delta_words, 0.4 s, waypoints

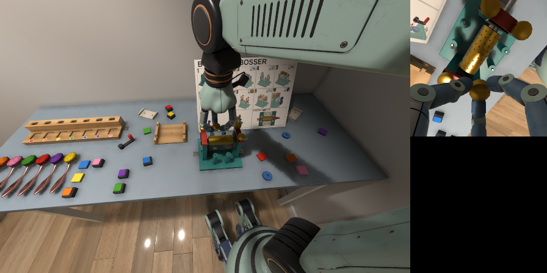R 33 315 280, 3 100 1, 13 1 -99, 19, tips 0 -17 146, 16 9 146, -15 9 147. Base. Camera 507, 0 80 60, 100 0 0

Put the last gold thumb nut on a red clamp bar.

R left 35 down 27 near 13 tipnear 1 ccw 6 close 14t500512494i483490490m518492491 B500500500
